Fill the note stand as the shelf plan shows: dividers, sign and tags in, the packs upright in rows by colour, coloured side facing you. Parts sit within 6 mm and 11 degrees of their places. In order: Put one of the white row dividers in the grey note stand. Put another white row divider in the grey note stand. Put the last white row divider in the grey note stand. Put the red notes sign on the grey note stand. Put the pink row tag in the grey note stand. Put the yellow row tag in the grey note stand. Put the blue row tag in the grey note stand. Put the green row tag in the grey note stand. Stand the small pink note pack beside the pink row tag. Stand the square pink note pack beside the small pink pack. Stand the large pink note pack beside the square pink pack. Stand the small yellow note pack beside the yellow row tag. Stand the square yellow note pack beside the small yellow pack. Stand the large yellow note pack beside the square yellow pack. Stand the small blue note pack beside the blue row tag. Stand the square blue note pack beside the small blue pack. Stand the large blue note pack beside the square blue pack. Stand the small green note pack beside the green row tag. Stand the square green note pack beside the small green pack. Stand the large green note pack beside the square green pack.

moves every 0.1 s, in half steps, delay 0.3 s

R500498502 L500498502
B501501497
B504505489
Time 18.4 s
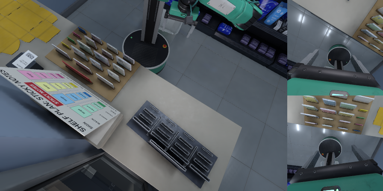C571 R455617414500600499403500525110e385603458 L547627370500600500403500525110e629612388

B509511477
R502500500 L502500500 B513516465
B517521455
B521525445
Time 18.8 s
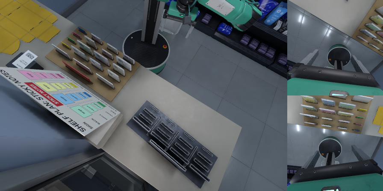C571 R454617414500600499404500527110e384603459 L544626368500600500404501527110e628612386

B524528437
B527530430
B530533425
B531534422
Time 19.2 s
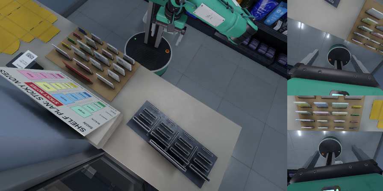C571 R448617416500600499408500540110e385603470 L531627358500600500409500540110e617612366

B532535419
B531535419
B531535421
B529533425
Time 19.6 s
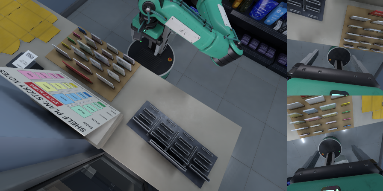C571 R438617421500600500420500559110e389603487 L507627346500600500420500560110e593612336

B527530432
B523527439
B520524447
B516520456
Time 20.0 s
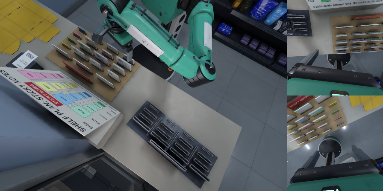C571 R430617429500600500435500576110e397603504 L480627340500600500435500576110e561612310

B513515467
B508509479
B503504491
hold
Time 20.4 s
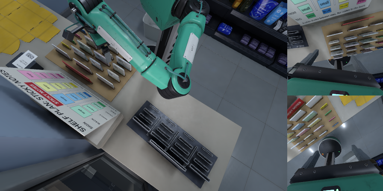C571 R426617435500600500447500585110e405603515 L462627339500600500447500585110e536612297

hold
hold
hold
R497500518e508492523 L500508498500516500460e508488497
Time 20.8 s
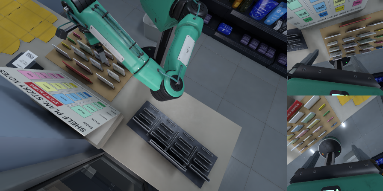C571 R426617436500600499449500586110e408603517 L459627340500600500449500586110e530612294

R493498541e518482553 L500516498500532500460e518474495
R489496567e531474584 L502520500500538500460e524468494
R485496585e544472603 L500526498500540500460e522470494
R482498598e555476612 L498538494500540502460e520476496
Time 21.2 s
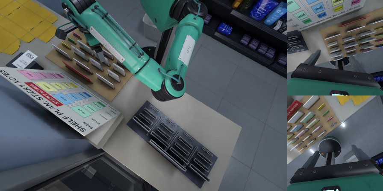C571 R425617438500600500449500586110e408603519 L459628339500600500456500590087e530611294

R480498602e561488609 L495548492500540502478e518494495
R480498602e556510596 L495558490500538500500
R478498602e551530582 L495564488500538500500
R478498600e550534574 L493568487500538500500
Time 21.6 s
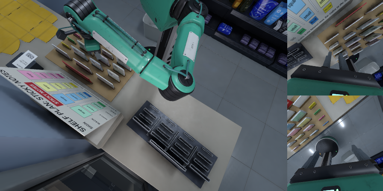C571 R421617457500600499449500586110e417597540 L458635339500600500484500599020e536604293

R480498598e552532568 L495568488500538500500
R485496584e551514558 L497560490500534500500
R489498565e546500544 L497548492500528502500
R490496555e541494535 L497544490500526502500
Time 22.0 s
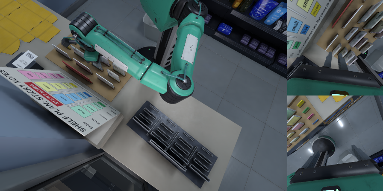C571 R416617478500600499449501586110e429602559 L456649336500600500513500599020e537610292

R492498549e534502529 L495554490500530500500
R493498539500500500500e528500522 L495560490500534500500
R496498522e517496513 L495558490500536500500
R501496508 L497548490500534500500
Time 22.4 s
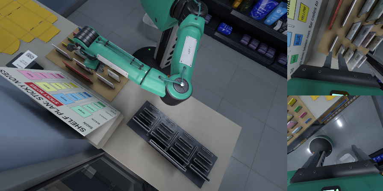C571 R413617492500600499449500586110e440604570 L455660334500600500534500594020e538615291

L500536494500522502500
L502524498
R504498500 L502512500
hold
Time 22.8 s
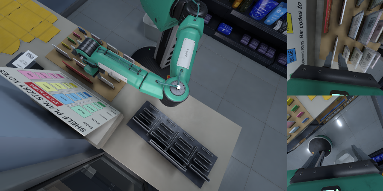C571 R412617497500600499449501586110e444604574 L454672332501600500556500583020e537621291

L502500500500500500500
hold
L504498500
hold
R504496500
R506496502
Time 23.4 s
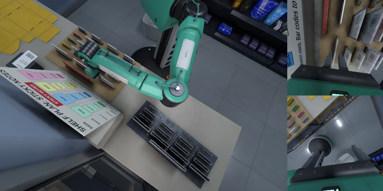C571 R412617497500600499449501586110e444604574 L454675332500600500557500582020e538623291

hold
R504496500
hold
hold
L508512497500498500500
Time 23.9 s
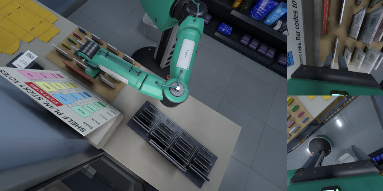C571 R413617497500600499449501586110e444604574 L454675332500600500557500582020e538622291

L514524495500496500500
L512534495
L508534495
L504530498
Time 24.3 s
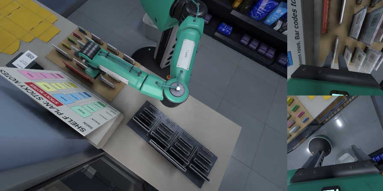C571 R413617497500600499449501586110e444604574 L454676332500600500557500582020e538623291

L502522500
L502510500
hold
hold
